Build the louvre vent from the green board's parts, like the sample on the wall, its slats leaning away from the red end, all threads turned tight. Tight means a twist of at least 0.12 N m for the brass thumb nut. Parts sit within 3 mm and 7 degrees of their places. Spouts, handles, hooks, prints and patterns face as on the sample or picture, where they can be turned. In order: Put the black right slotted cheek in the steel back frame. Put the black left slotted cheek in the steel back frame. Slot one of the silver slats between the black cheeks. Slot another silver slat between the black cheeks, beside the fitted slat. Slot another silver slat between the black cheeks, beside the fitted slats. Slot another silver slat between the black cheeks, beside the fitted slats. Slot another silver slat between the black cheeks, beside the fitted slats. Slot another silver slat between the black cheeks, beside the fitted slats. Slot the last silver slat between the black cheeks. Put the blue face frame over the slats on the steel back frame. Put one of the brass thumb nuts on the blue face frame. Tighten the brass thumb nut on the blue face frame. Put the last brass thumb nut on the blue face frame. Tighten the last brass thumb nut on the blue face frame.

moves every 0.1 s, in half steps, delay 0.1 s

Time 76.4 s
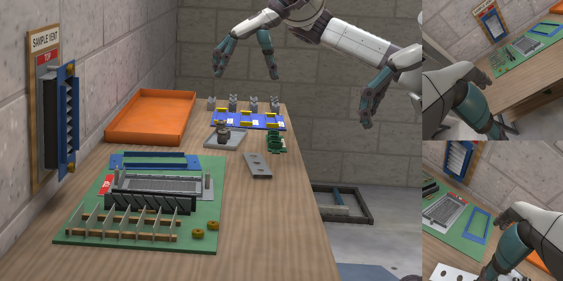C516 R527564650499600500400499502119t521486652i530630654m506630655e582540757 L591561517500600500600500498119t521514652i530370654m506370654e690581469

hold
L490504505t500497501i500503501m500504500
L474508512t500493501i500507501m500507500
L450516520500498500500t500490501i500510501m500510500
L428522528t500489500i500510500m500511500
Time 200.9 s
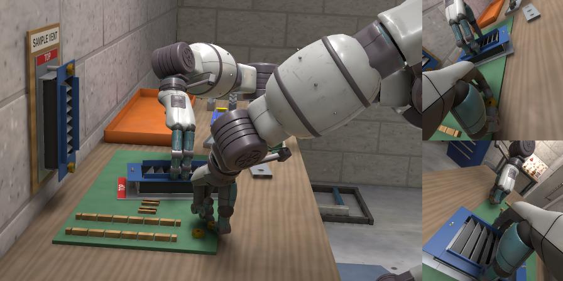C516 R487611595495600498513499401097t521500653i530617655m506618654e542583712 L506626537498600501547502412008t524463633i527424635m508446582e607509503

L496504499m500499497
hold
hold
L498488499m500499499
L498468499
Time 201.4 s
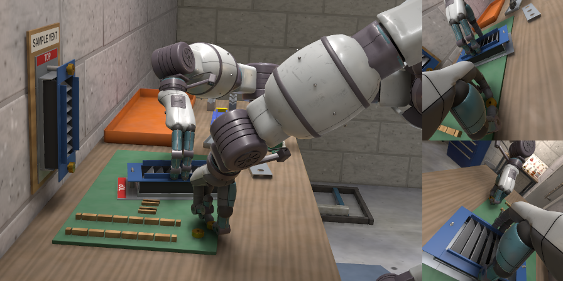C516 R487611595495600498513499401097t521500653i530617655m506618654e542583712 L506626537498600501547502412008t524463633i527424635m508445579e607509503

L497440500
L503426503
L527432521e549464505
L550454543498502499500e559474493
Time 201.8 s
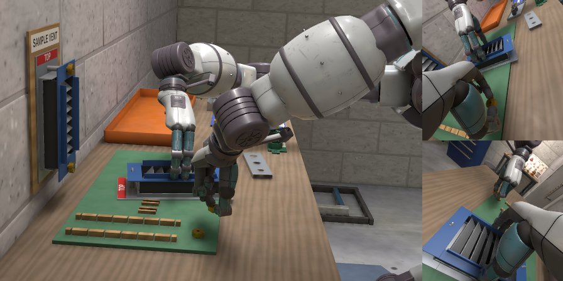C516 R487611595496600498513499401097t521500653i530617655m506618654e542583712 L508611539498600501548502412008t524463633i527424635m508445579e614501505

L553478564498504499500e544474501
L541494584500504500500e523482507
R496522502 L521502598e499490510
L503504600501502498500e478498513
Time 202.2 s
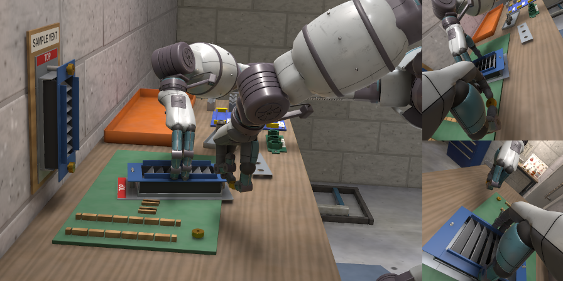C516 R488611595495600499513499401097t521500653i530617655m506618654e542583712 L518608556497600501546502411008t524463633i527424635m508445579e620497506

L489502601e464502517
L483502602e457508516
L481502601e454510516
L481502598500500500500e454512516
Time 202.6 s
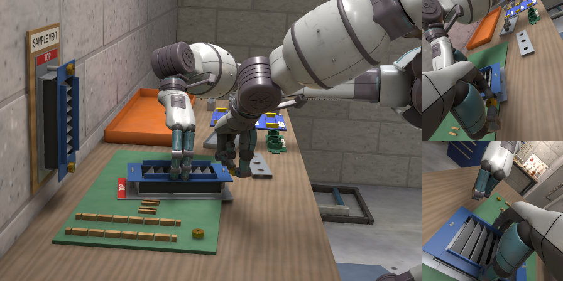C516 R487611595495600498513499401097t521500653i530617655m506618654e542583712 L515608579498600501545501411008t524463633i527424635m508445579e611497511

L482504588e457516513
L484504573e461516508
L486510549e469514508
L486516528e475510507
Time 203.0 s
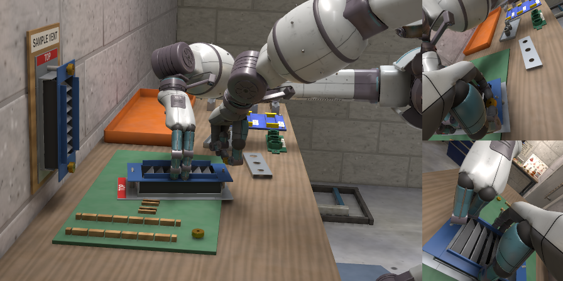C516 R487611595495600499513499401097t521500653i530617655m506618654e542583712 L513608594498600500545501411008t524463633i527424635m508445579e603499514

L489522512e480512504
L489522504
hold
L496506499
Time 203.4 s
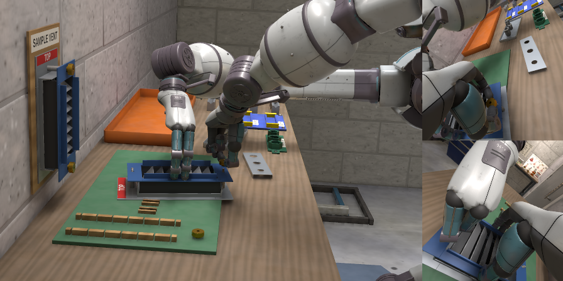C516 R487611595495600498513499401097t521500653i530617655m506618654e542583712 L511612597498600501545502411008t524463633i527424635m508445579e599501515

hold
hold
hold
L497504503502498501500
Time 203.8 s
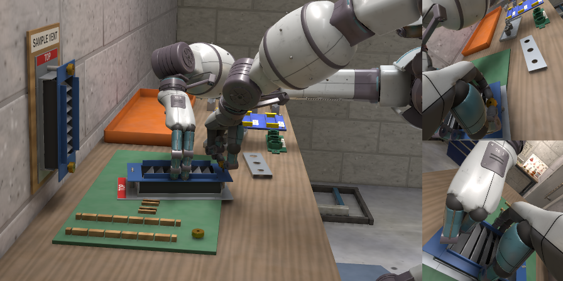C516 R487611595495600498513499401097t521500653i530617655m506618654e542583712 L511612597497600501545502411008t524463633i527424635m508445579e599501515

L498504509503496500500
L498504509
L496506505
L497506500
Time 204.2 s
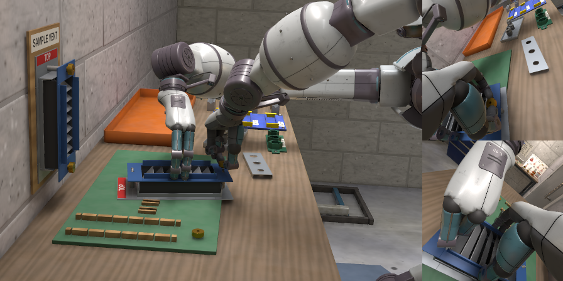C516 R487611595495600498513499401097t521500653i530617655m506618654e542583712 L511613598498600502546503411008t524463633i527424635m508445579e599501515

L498506499
L498508499
L497508500
L497508500
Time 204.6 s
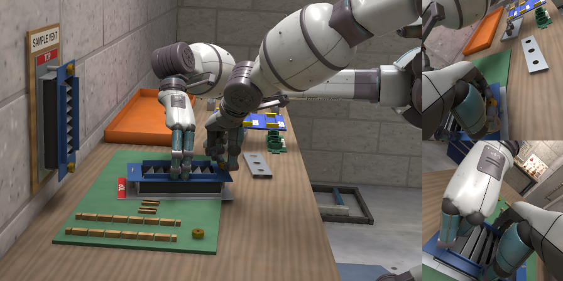C516 R487611595495600498513499401097t521500653i530617655m506618654e542583712 L511614598497600502546503411008t524463633i527424635m508445579e598501515

L497508500
L497502500
hold
hold
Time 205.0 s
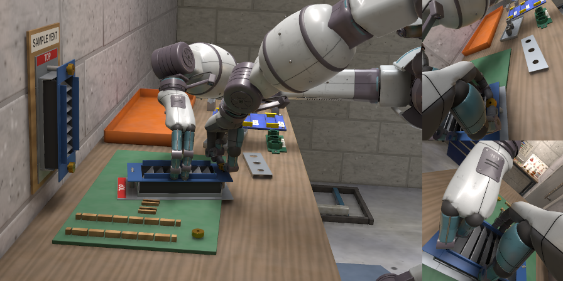C516 R487611595495600498513499401097t521500653i530617655m506618654e542583712 L511614598497600502546503411009t524463633i527424635m508445579e598502515

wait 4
L498502499500498500500
L498504499
L497504500
L497506500
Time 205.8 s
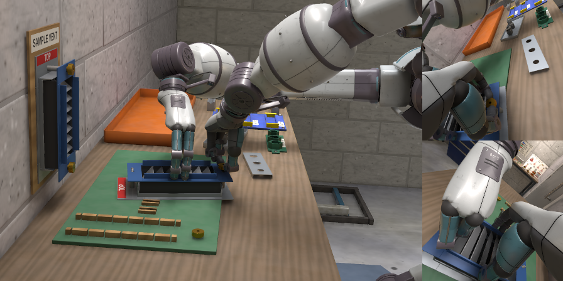C516 R487611595495600498513499401097t521500653i530617655m506618654e542583712 L511614598497600502547503412008t524463633i527424635m508445579e598501516

hold
hold
L497502500
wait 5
Lt501498499i500502499
Lt500499500i500501500
L497504497t500501500i500499500
hold
Lt500501500i500499500
Lt500502500i500499500
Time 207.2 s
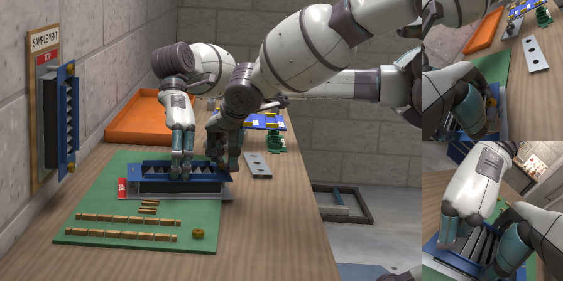C516 R487611595495600498513499401097t521500653i530617655m506618654e542583712 L511614598497600502547503412011t524465633i527422635m508445579e598501516

Lt500506501i499495500
L497502500t500508501i499489499m500501506
Lt500504500i499491500m500502509
Li499496500m500502509
Lm500500508
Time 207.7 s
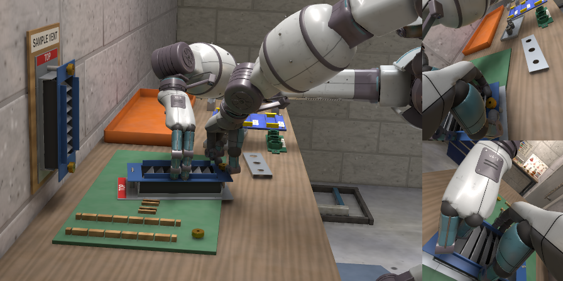C516 R487611595495600498513499401097t521500653i530617655m506618654e542583712 L511614598497600502547503412022t524472634i526413635m508446586e598501516

Lt500499500
L497500497m500499504
L498496496
L498492496t500503500i500497500
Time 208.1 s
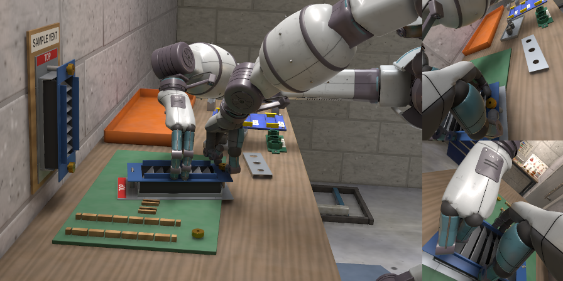C516 R487611595495600498513499401097t521500653i530617655m506618654e542583712 L511614598497600502547503412020t524471633i525413635m508446593e599501516

L500486497t500507501i499493501
L500486497t499510507i498490507
L500490494t496509512i497492511
L500498494t497506509i498496508
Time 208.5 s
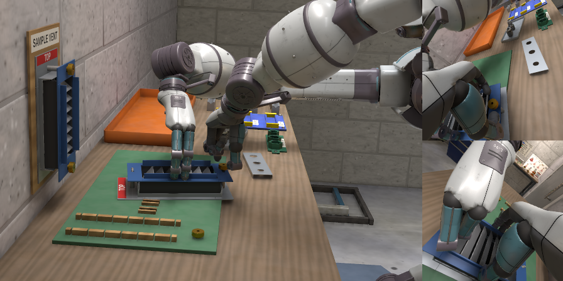C516 R487611595495600498513499401097t521500653i530617655m506618654e542583712 L512611598497600502547503412033t524478638i524405640m508446593e601500515

L500500494t498503505i499497505
L500502494t500501502
hold
Lt501501501
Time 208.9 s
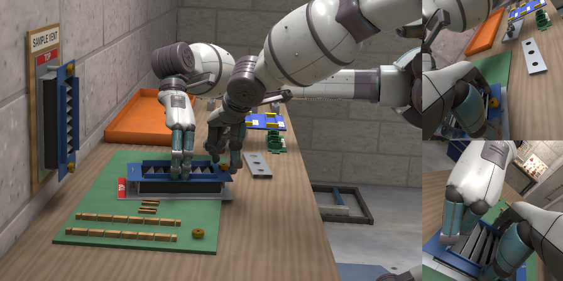C516 R487611595495600498513499401097t521500653i530617655m506618654e542583712 L512610596497600502547503412040t521483646i522400647m508446593e602500515

hold
hold
L504504490498500499500
L511504481497500497500
L520502480497500497500
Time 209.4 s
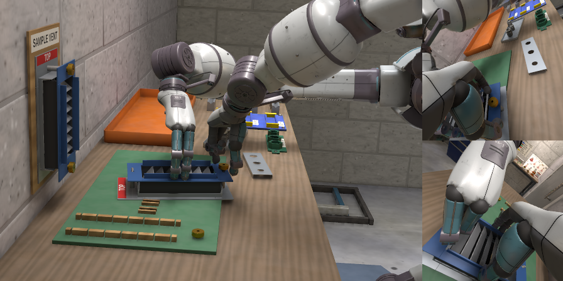C516 R487611595495600498513499401097t521500653i530617655m506618654e542583712 L514611594498600501547502412041t522484646i522400647m508446593e603499514

L523502486
L522504487
L519504487
L515504486i500505500
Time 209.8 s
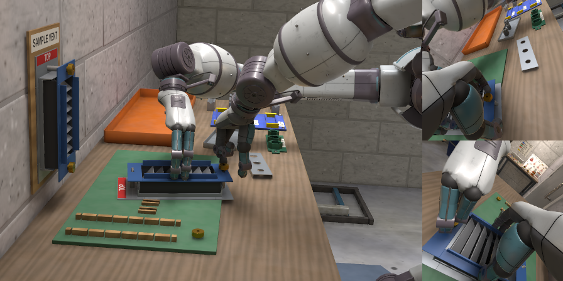C516 R487611595495600498513499401097t521500653i530617655m506618654e542583712 L518611592498600500547501412043t522484646i522396647m508446593e608498512

L511504481i500506500
L507504477i500507500
L500504473i500506500
L491504474i499504500
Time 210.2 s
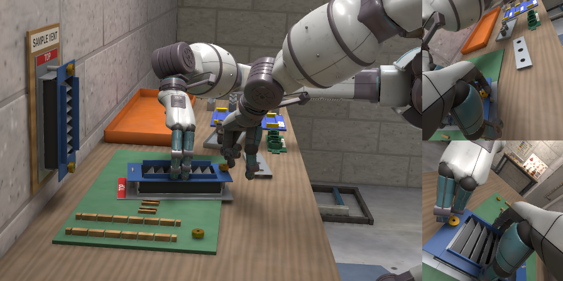C516 R487611595495600499513499401097t521500653i530617655m506618654e542583712 L522611588498600500547501412040t522484646i523402648m508446593e611499509

L483504474i499502500
L476504482i499499500
L473504492i499497500
L470502501i499496500
